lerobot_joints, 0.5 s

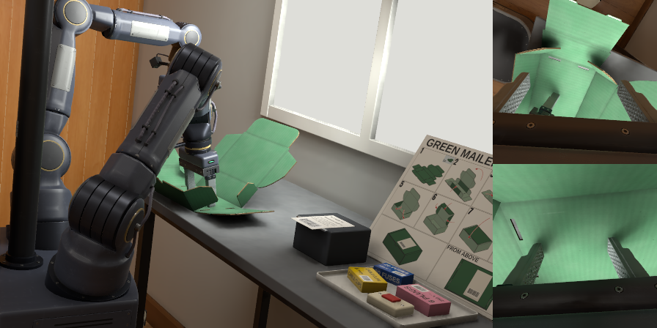R joints -42 53 8 77 -33 61 59, 452 153 16, 21 2 -98, -9 100 0, 80. L joints 0 12 -3 80 -19 86 -72, 447 325 168, 1 0 -100, 94 33 1, 110. Torso joints 350. Base. Camera -486 -1507 524, 52 82 -21, 85 -51 13
{"right_j1.pos": -42.3, "right_j2.pos": 52.8, "right_j3.pos": 8.4, "right_j4.pos": 77.1, "right_j5.pos": -32.9, "right_j6.pos": 60.6, "right_j7.pos": 59.2, "right_grip.pos": 73, "left_j1.pos": -0.3, "left_j2.pos": 12.5, "left_j3.pos": -3.2, "left_j4.pos": 80.1, "left_j5.pos": -19.4, "left_j6.pos": 86.2, "left_j7.pos": -72.4, "left_grip.pos": 100, "t1.pos": 349.6, "forward.pos": 0.0, "left.pos": 0.0, "turn_left.pos": 0.0}

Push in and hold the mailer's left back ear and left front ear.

{"right_j1.pos": -41.8, "right_j2.pos": 53.4, "right_j3.pos": 8.3, "right_j4.pos": 77.9, "right_j5.pos": -32.9, "right_j6.pos": 59.2, "right_j7.pos": 59.4, "right_grip.pos": 73, "left_j1.pos": 2.6, "left_j2.pos": 13.9, "left_j3.pos": -2.5, "left_j4.pos": 88.3, "left_j5.pos": -19.9, "left_j6.pos": 76.4, "left_j7.pos": -85.3, "left_grip.pos": 100, "t1.pos": 348.9, "forward.pos": 0.0, "left.pos": 0.0, "turn_left.pos": 0.0}
